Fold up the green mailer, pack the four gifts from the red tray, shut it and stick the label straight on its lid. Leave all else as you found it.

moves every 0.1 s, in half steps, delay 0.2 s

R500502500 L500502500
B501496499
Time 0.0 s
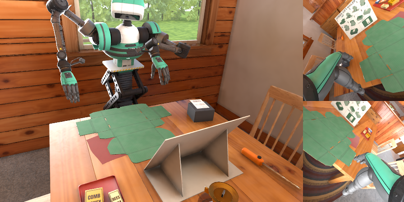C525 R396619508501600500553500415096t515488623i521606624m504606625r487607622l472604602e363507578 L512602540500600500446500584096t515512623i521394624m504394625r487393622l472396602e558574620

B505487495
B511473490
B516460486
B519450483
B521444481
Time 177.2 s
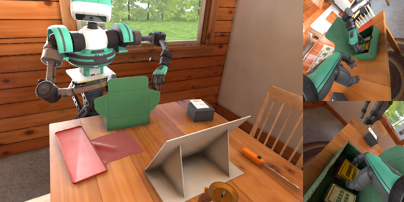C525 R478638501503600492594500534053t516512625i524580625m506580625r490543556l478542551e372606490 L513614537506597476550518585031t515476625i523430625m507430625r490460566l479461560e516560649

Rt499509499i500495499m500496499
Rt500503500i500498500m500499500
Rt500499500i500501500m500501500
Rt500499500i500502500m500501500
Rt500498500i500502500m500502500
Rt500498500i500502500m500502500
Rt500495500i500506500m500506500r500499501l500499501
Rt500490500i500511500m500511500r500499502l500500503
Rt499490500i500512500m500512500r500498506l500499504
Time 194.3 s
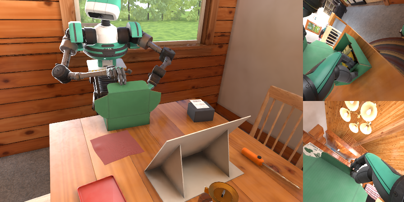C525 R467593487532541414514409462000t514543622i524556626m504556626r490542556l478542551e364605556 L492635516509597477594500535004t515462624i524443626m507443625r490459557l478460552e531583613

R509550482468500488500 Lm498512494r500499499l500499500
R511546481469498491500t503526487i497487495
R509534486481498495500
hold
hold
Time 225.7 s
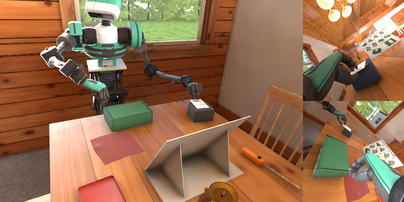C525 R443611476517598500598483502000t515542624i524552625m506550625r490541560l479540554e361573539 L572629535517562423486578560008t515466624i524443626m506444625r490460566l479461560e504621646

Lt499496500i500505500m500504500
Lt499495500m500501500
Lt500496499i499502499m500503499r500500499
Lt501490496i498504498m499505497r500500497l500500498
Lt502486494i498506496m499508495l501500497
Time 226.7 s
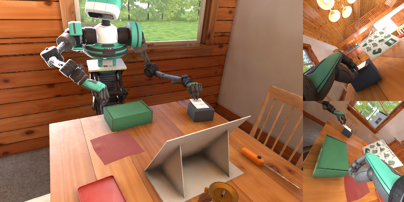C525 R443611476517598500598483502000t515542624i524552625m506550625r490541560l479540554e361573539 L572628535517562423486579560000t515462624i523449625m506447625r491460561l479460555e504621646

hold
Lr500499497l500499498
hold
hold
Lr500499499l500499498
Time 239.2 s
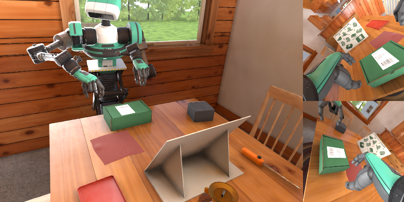C525 R427603483516599495596483478063t515508625i524586625m506585625r490540566l478540559e335570546 L486602526509598482455520587062t515492625i524415626m507415626r490460566l478461559e499615615

hold
R500502500500500500500l500499500
hold
L497500501
L497500503
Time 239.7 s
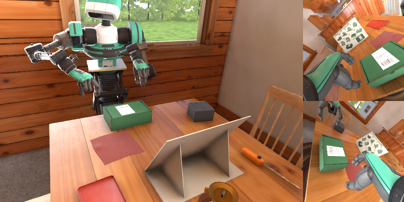C525 R427603483517599496596483478063t515508625i524586625m506585625r490540566l479539559e335570546 L486602526509598482455520587062t515492625i524415626m507415626r490460566l478461559e499615615

hold
hold
hold
hold
hold
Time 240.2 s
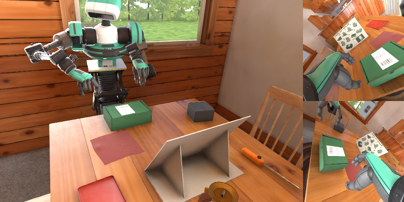C525 R427603483517599496596483478063t515508625i524586625m506585625r490540566l479539559e335570546 L486602526509598482455520587062t515492625i524415626m507415626r490460566l478461559e499615615

hold
hold
hold
hold
hold
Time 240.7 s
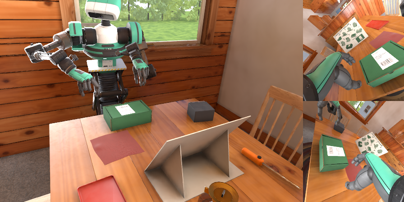C525 R427603483517599496596483478063t515508625i524586625m506585625r490540566l479539559e335570546 L486602526509598482455520587062t515492625i524415626m507415626r490460566l478461559e499615615

done
